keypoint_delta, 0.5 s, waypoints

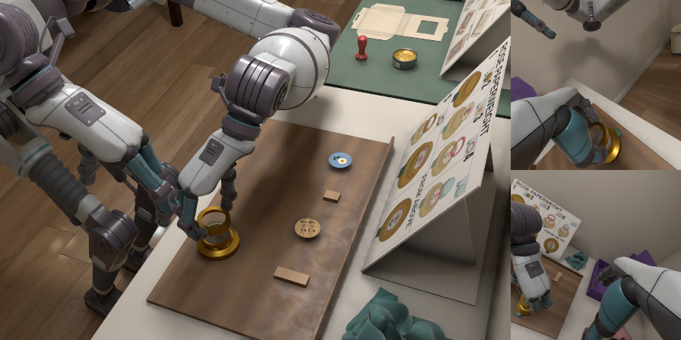R -215 547 562, 0 100 0, 88 0 -48, 119, tips 21 -14 152, 30 130 154, 6 130 155. L -130 748 700, 0 100 0, 71 0 71, 51, tips 22 -23 153, 30 -93 154, 6 -94 154. Camera 834, -5 68 73, 100 7 0

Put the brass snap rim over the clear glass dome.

R500500500 L502522500489501489509501511t502471493i499518496m501512497
